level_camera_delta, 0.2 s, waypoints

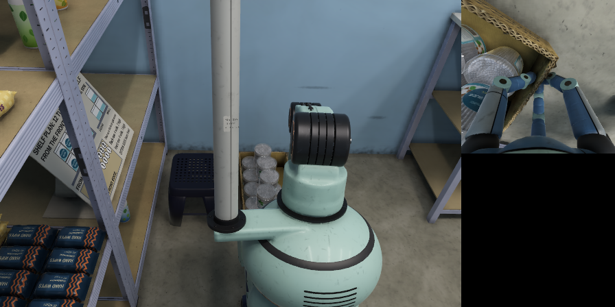R 276 1299 1065, 0 100 0, 4 0 -100, 1, tips 0 -12 145, 6 4 145, -5 4 146. Base. Camera 1393, 1 66 75, 100 -2 0

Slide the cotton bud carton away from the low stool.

R500498502500499500520t500521487i475485480m525484478 B500496500
